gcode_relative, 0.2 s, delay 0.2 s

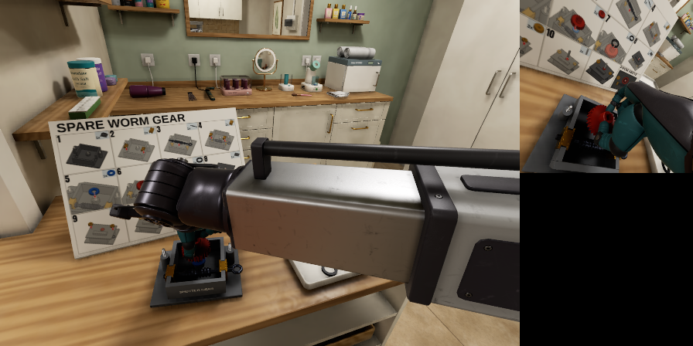R 333 610 907, -3 1 -100, 100 -5 -3, 1, tips 18 31 104, 19 63 105, 7 32 70, -8 28 64, -17 31 56. Base. Camera -37 476 1297, 87 3 -50, 6 -100 4

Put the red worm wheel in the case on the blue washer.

G91 G1 X0.0 Y-1.5 Z-5.7 A-0.1 B-0.1 C-1.5 S0.0
